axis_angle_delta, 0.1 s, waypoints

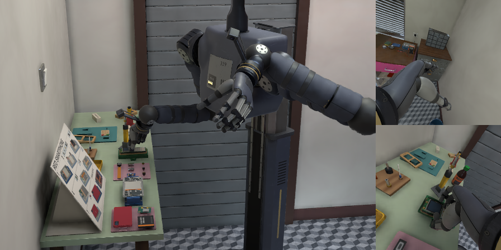R 257 -413 34, 26 -14 -95, -42 -91 1, 20, tips 17 22 107, 17 71 108, 7 43 74, -9 40 66, -21 39 59. L 444 410 465, 81 -19 -56, -25 -97 -2, 96, tips 15 12 123, 21 -106 124, 4 -106 125, -13 -107 122, -28 -104 102. Base. Camera 1118 1365 872, -51 -79 -35, -84 54 0

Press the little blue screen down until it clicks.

right position: 0.5 -0.3 0.0; rotation: 0.36 0.93 0.00 6.7; gripper: 1.2; thumb: 0.0 0.5 0.0; index: 0.0 -0.6 0.0; middle: 0.0 0.0 0.0; ring: 0.0 0.0 -0.1; little: 0.1 0.0 0.0
left position: 0.1 -0.1 0.0
base: 0.1 0.0 0.1
